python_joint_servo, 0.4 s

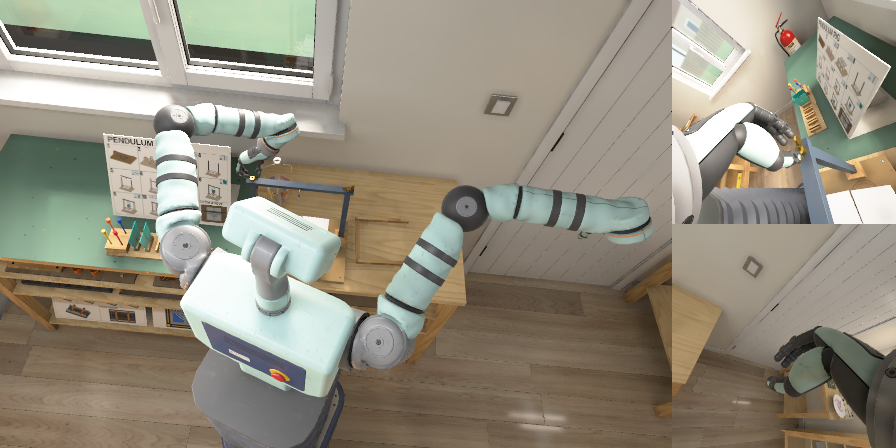R joints 122 29 102 76 -52 -106 -39, 447 -549 615, 1 0 -100, 99 -12 1, 22, tips 12 22 104, 20 56 105, 5 57 105. L joints 100 60 -106 96 -121 130 -50, 418 302 367, 0 -1 -100, 63 -78 0, 18, tips 13 -24 104, 20 -54 105, 5 -54 105. Torso joints 410. Base. Camera -322 -206 1486, 52 16 -84, 40 -91 7
right.servo_j([2.121, 0.513, 1.780, 1.319, -0.913, -1.854, -0.683])
right.gripper.move(0.022)
right.move_thumb(0.012, 0.022, 0.104)
right.move_index(0.020, 0.056, 0.105)
right.move_middle(0.005, 0.057, 0.105)
left.servo_j([1.752, 1.054, -1.859, 1.684, -2.105, 2.261, -0.865])
left.gripper.move(0.018)
left.move_thumb(0.013, -0.024, 0.104)
left.move_index(0.020, -0.054, 0.105)
left.move_middle(0.005, -0.054, 0.105)
torso.move(0.410)
base.move(0.000, 0.000, 0.000)

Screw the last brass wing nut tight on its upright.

right.servo_j([2.122, 0.514, 1.780, 1.319, -0.914, -1.855, -0.683])
right.move_thumb(0.013, 0.022, 0.104)
right.move_middle(0.006, 0.057, 0.105)
left.servo_j([1.586, 1.062, -1.704, 1.455, -1.903, 2.341, -0.431])
left.move_thumb(0.013, -0.025, 0.104)
left.move_index(0.020, -0.055, 0.105)
